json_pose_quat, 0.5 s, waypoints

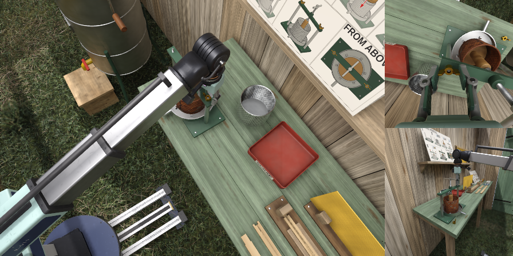R 859 112 231, 0 0 -100, -35 94 0, 40. Base. Camera 617 -218 1003, 17 32 -93, 86 -52 -2
{"arm": {"position": [0.859, 0.112, 0.231], "rotation": [0.000, 0.179, -0.984, 0.002], "gripper": 0.040}, "base": [0.000, 0.000, 0.000]}

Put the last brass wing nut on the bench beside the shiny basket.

{"arm": {"position": [0.883, 0.095, 0.251], "rotation": [0.000, 0.172, -0.985, 0.002], "gripper": 0.036}}
